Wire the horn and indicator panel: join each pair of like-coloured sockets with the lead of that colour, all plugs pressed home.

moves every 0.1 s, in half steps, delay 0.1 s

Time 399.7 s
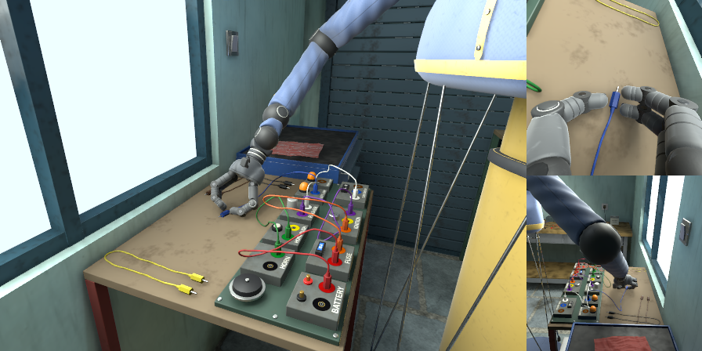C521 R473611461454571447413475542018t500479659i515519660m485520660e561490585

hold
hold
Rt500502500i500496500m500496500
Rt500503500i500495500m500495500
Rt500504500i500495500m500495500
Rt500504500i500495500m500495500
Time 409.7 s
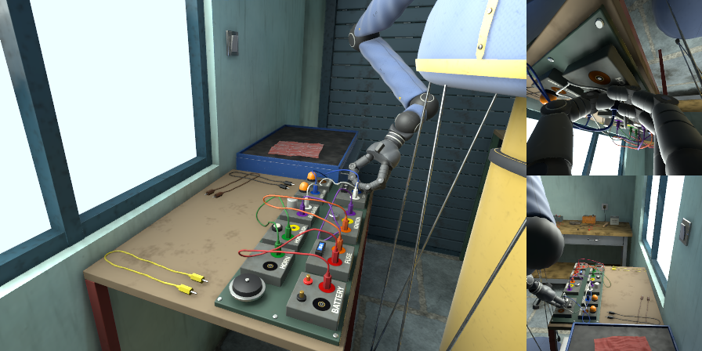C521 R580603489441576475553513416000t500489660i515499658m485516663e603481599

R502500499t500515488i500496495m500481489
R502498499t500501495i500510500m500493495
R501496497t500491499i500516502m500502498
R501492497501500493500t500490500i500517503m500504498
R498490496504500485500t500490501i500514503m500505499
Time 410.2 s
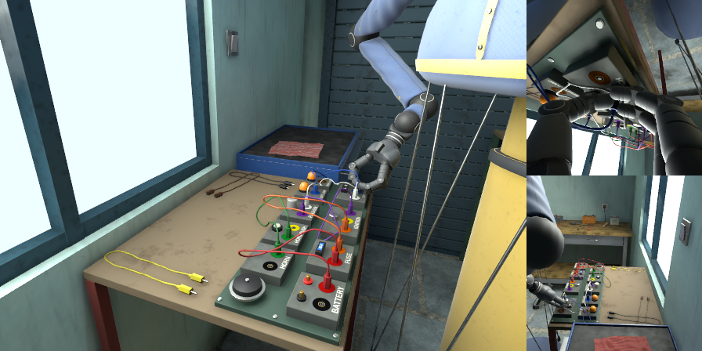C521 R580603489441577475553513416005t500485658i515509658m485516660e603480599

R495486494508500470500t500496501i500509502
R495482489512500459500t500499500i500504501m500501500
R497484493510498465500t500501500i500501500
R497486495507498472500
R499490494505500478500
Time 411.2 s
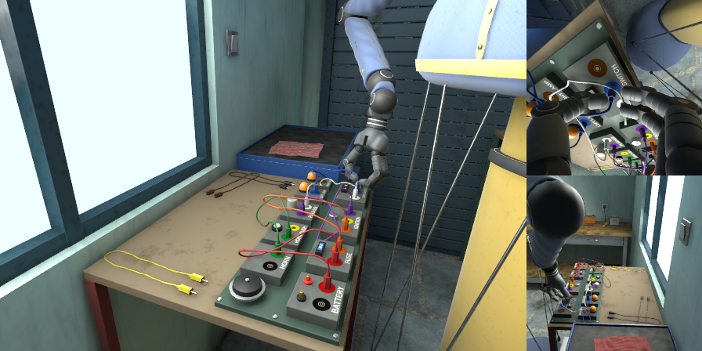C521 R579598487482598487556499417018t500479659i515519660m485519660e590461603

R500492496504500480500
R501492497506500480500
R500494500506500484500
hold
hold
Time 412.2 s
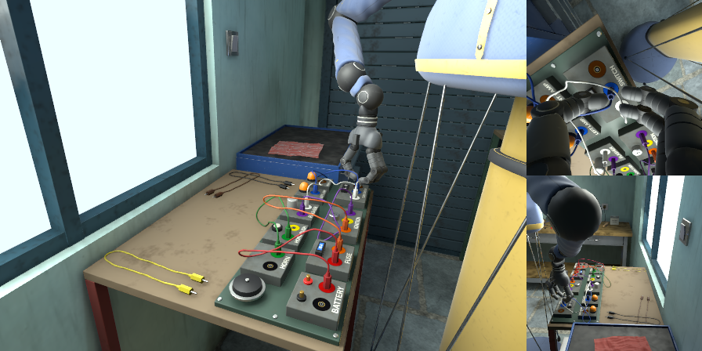C521 R579596487497599490556494417018t500479659i515519660m485519660e581466600

R504500489
R503504492
R503508497
R501508497
R501508497
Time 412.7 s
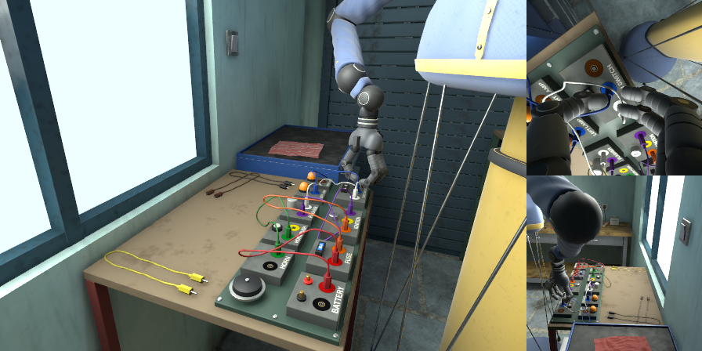C521 R579598485497599490555494417018t500479659i515519660m485519660e581468600

R502508499
R502510499
R501510497m500500501
R503510497t500498503
R503510497t500497504
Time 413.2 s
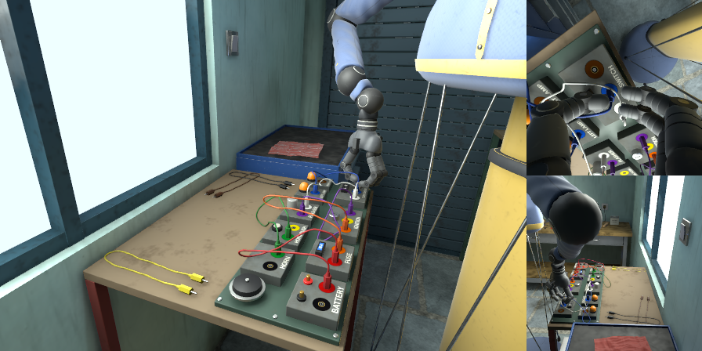C521 R579599486497600491556494417016t500481656i515519660m485519660e581468600

Rt500496505
Rt500496506
Rm500501500
Rt500495507
R503508497
R503512497
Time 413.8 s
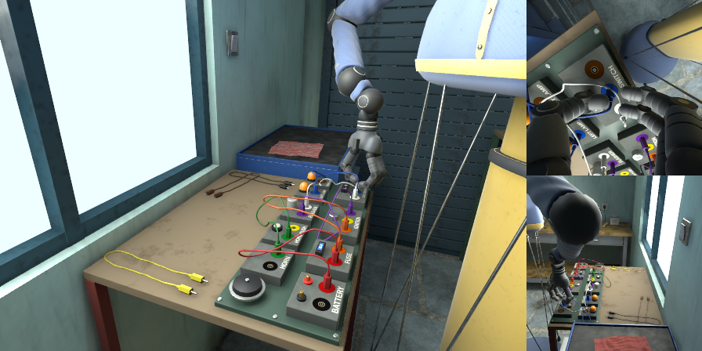C521 R579599486497600491556494417016t500481656i515519660m485519660e581468600

R504514498t500494507
R504516498t500494508
R504518498t500493508
Rt500492509
hold
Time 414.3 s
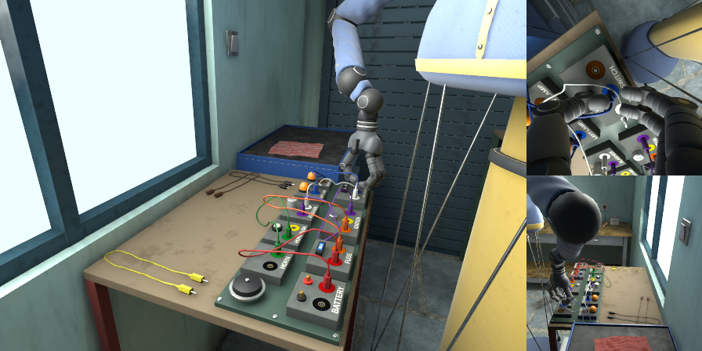C521 R579600486496600491556495417016t500482656i515519660m485520660e581468600

Rt500491510
Rt500490510
R503514497t500489511
R502506499
R501496502t500488511
R501498502
Rt500493505
Rt500505495
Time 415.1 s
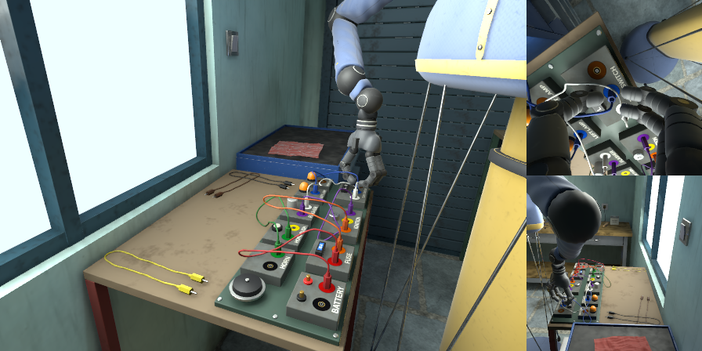C521 R579599487497600491556494417026t500471666i515519660m485520660e581467600

Rt500508493m500499500
Rt500506494
Rt500503497
R499494498
R497486499
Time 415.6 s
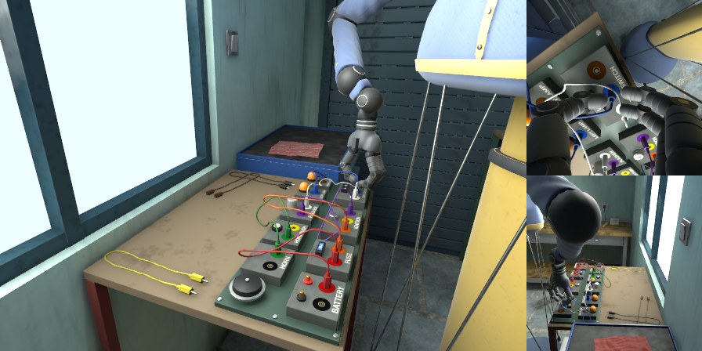C521 R579599487497600491556494417018t500479659i515519660m485519660e581467600

R496474502501502502500
R497464503
R497466503
R496476500499498498500
R493486499
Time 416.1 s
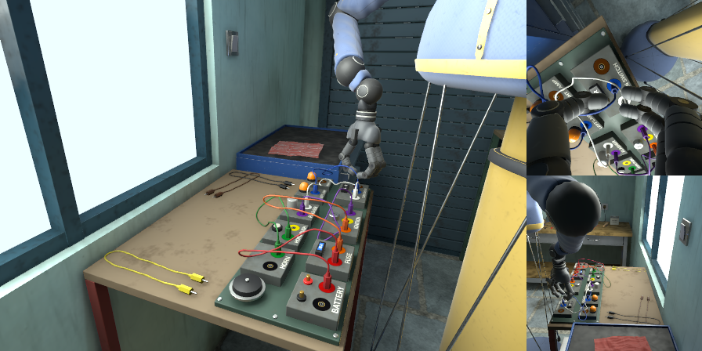C521 R577591488497599490555494417018t500479659i515519660m485519660e582462602

R494488501498500496500
R494486501498500496500
R494486501e495478503
R496488500499498498500
R494488501498498496500
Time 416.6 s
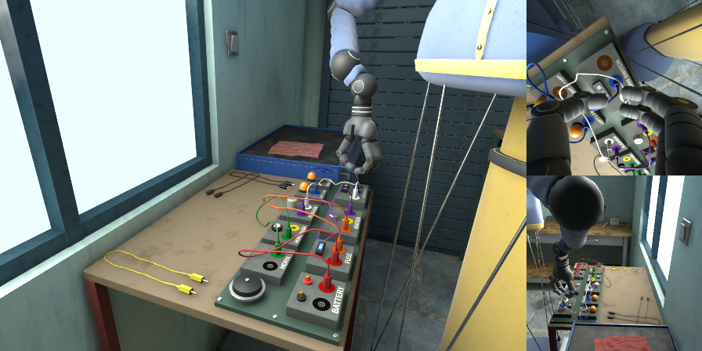C521 R575588489499599489556491418018t500479659i515519660m485519660e580459602

R495488503
R494488501498500496500e492474502
R495490498498500496500e483472501
R491488500498500496500e485470500
R485484505496496491500e493466503
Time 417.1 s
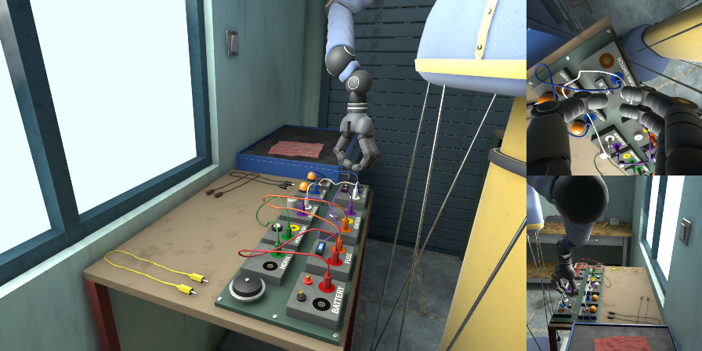C521 R573586489502599487556488418018t500479659i515519660m485519660e577454602

R464482512488492479500
R446482521482490471500
R428488529480486467500
R408496534481482469500
R395502535486482480500
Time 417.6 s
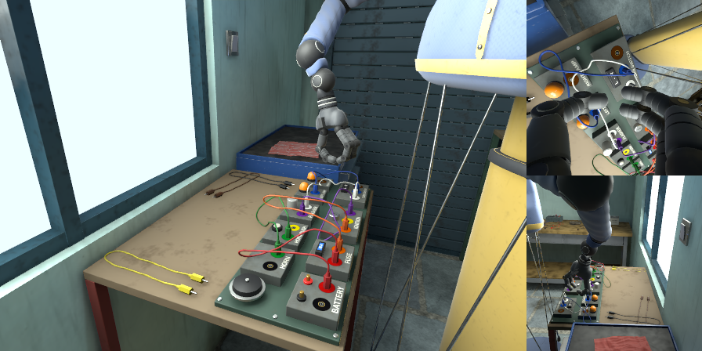C521 R559583495525593475559465427018t500479659i515519660m485519660e576448602

R397510534495482494500
R402518532505482511500e458508486
R409522531516484526500e466502489
R417526530526486537500
R422530527531486543500
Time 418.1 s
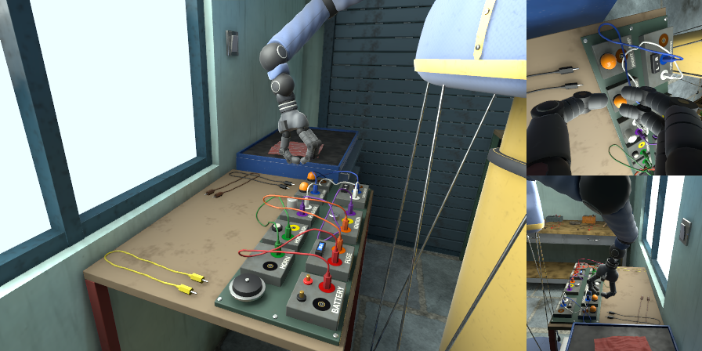C521 R529588506520597485573474437018t500479659i515519660m485519660e562451598

R427534523533486547500
R435536521533490548500
R444544517530492541500
R457552516522494529500
R473542508513498518500
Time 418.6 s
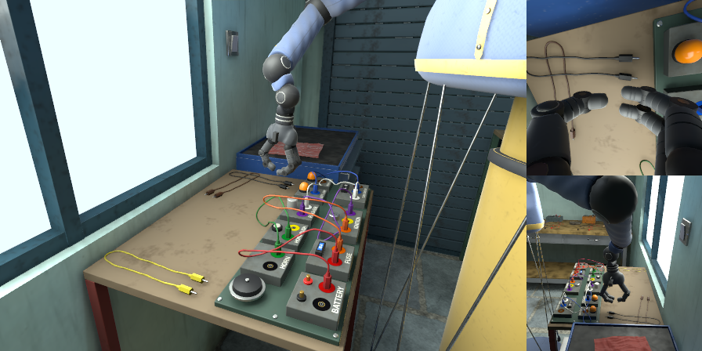C521 R510601512485598511581518444018t500479659i515519660m485519660e555460593

R490520502
R502506499
R505502497
hold
hold
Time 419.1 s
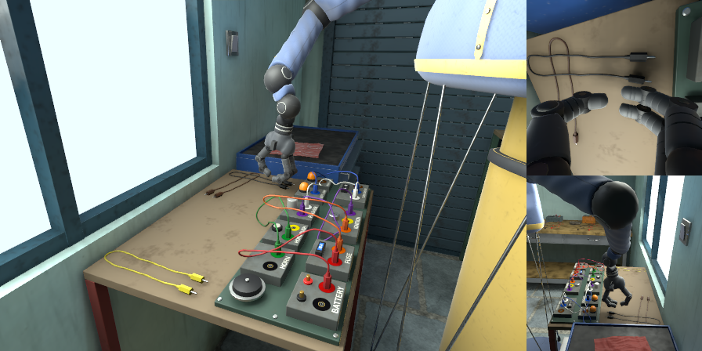C521 R509604513482597513580522444018t500479659i515519660m485519660e554462592

hold
R513504514500506500500
R523510527500512500500
R523516525
R517520518e515494509
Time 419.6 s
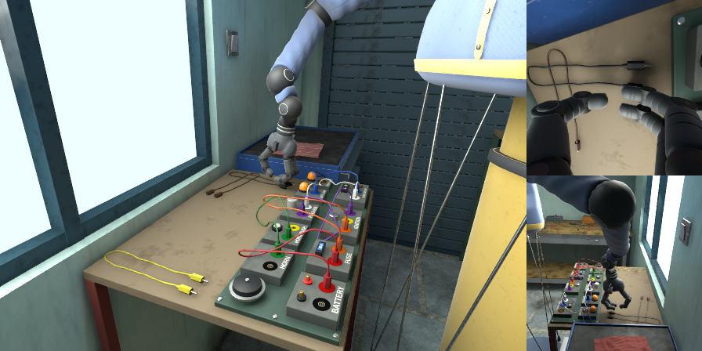C521 R512606517483597514577522440018t500479659i515519660m485519660e557461593

R510520511501502502500
R503516503
R504514498500500500500
R501508497
R501502497
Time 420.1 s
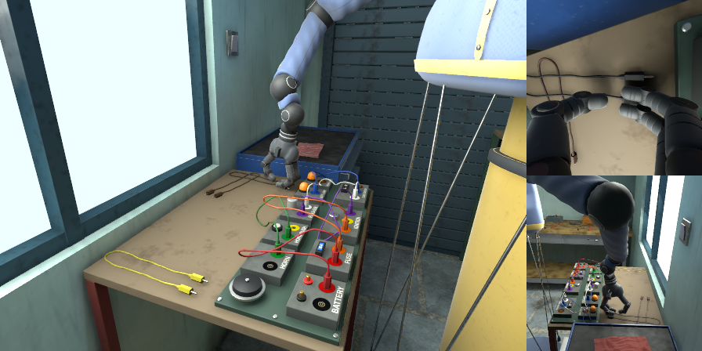C521 R513612519482597514576523439018t500479659i515519660m485519660e558462594

hold
hold
R502498499
R502500499
hold
R501500497m500501500
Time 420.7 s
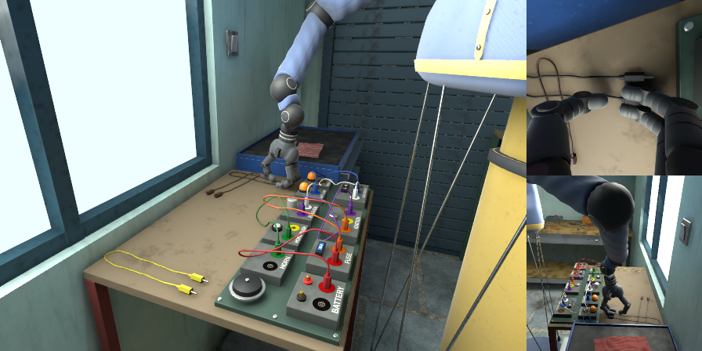C521 R513612519482597514576523439018t500479659i515519660m485519660e558463594

R501502493
R499500483
R497500475
R495500471
R496500473i500502501
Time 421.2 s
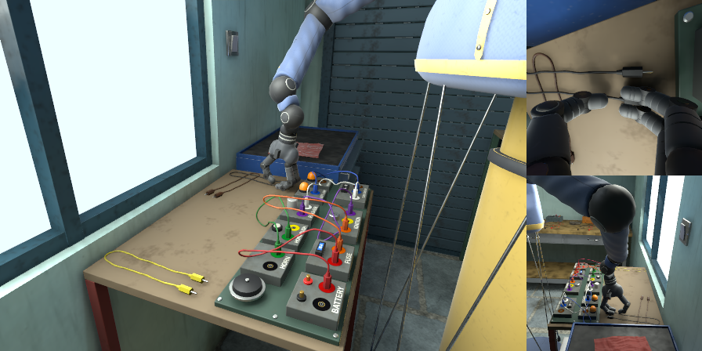C521 R512613515482597514576522439017t500479659i515518659m485519660e555465592

R496500473m500502501
R495500471i500503502
R496500473
R496500473
R496500473
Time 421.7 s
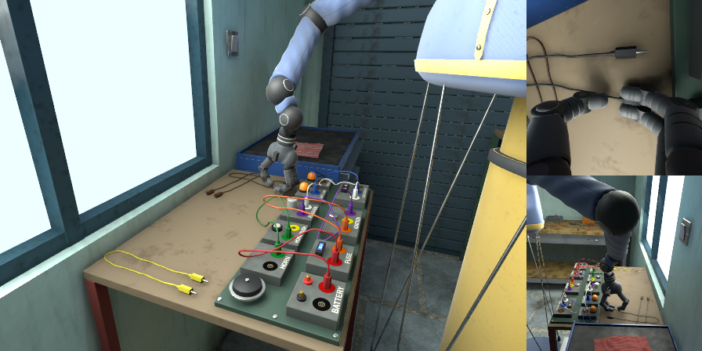C521 R511613509482597514576522439017t500479659i515518659m485519659e550468588

R496500478i500504503m500503502
hold
hold
hold
R503494497i500504503
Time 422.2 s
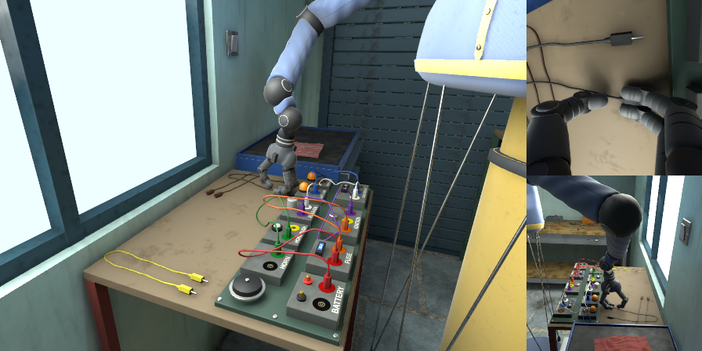C521 R510613506482597514576522439017t500479659i515519660m485519660e548470587

R503486497
R501476497
R501466497499502498500i500500499m500500499
R507456497492514493500i500498498m500499499
R512452497487530486500m500498499
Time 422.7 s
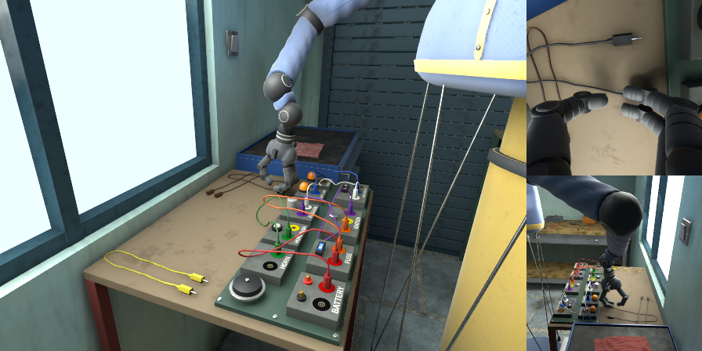C521 R510607505484598513575521437020t500479659i515522662m485521661e549466588

R512464497482544480500
R510478498477552473500
R508488498477556469500e512476512
R507492497479558468500
R506494495480558467500
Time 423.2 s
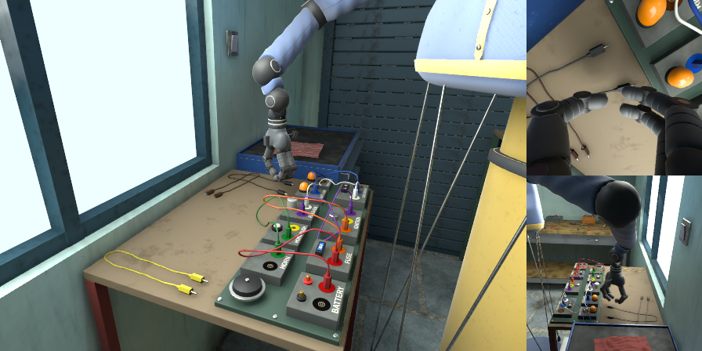C521 R513600505508600496541493409019t500479659i515520661m485520660e552460591

R507496497481556465500
R506500499485556463500
R505502497486556460500
R507506497488554459500
R503510497490550459500
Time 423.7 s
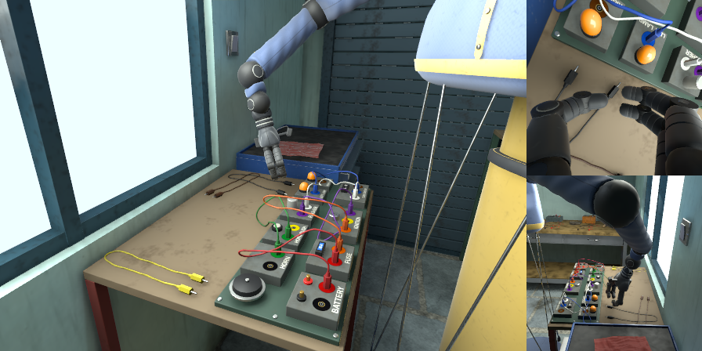C521 R515600504531591472488475404018t500479659i515520661m485519660e553462592

R504522494490546459500
R503530492492538464500e480532481
R504524494497522479500
R502512495499508494500
R505506496
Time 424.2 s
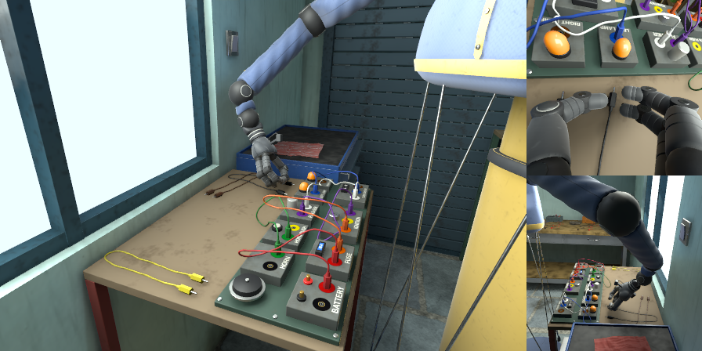C521 R516606502544575451445480419018t500479659i515520661m485519660e550468588

R503502497
hold
hold
R502498499
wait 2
R504504500500502500500
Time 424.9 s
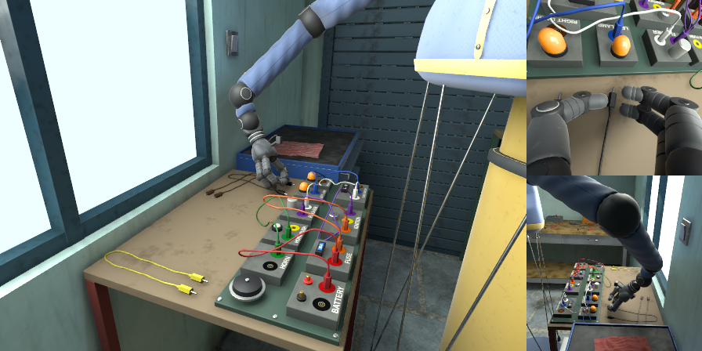C521 R516607501544575451445480419018t500479659i515520661m485519660e549469588

R507510501500506500500
R506514499
R503514497
R499512494
R501510493
